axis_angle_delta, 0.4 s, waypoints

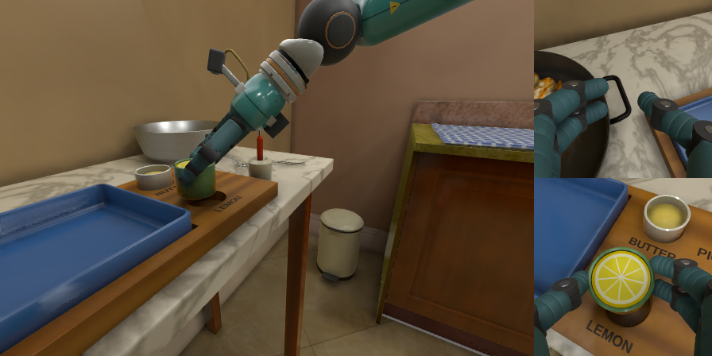R 462 -226 979, 52 50 -69, 70 -72 0, 49, tips 0 -35 145, 12 31 146, -12 31 146. L 480 214 1118, 76 -10 -64, -12 -99 1, 25, tips 0 22 146, 12 -21 147, -12 -21 147. Base. Head -46 20. Camera 173 -67 1074, 65 -67 -34, -72 -70 0

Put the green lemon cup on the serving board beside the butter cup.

right position: -0.1 -0.1 -0.2; rotation: -0.77 0.15 -0.61 0.1; gripper: 3.5; thumb: 0.0 1.1 -0.2; index: 0.0 -0.9 -0.2; middle: 0.0 -0.9 -0.2
left position: 0.0 0.0 0.0; gripper: 2.6; thumb: 0.0 0.0 0.0; index: 0.0 0.0 0.0; middle: 0.0 0.1 -0.1
